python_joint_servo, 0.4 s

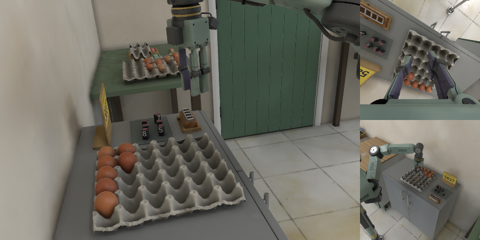R joints -62 114 74 105 62 99 90, 664 26 203, -1 0 -100, -65 76 1, 37. Torso joints 609. Base. Camera 632 744 435, 9 -91 -41, -99 -6 -9
arm.servo_j([-1.079, 1.981, 1.284, 1.836, 1.088, 1.726, 1.575])
arm.gripper.move(0.037)
torso.move(0.609)
base.move(0.000, 0.000, 0.000)

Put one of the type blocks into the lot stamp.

arm.servo_j([-0.747, 1.980, 1.494, 1.567, 1.165, 1.647, 1.233])
arm.gripper.move(0.023)
torso.move(0.610)
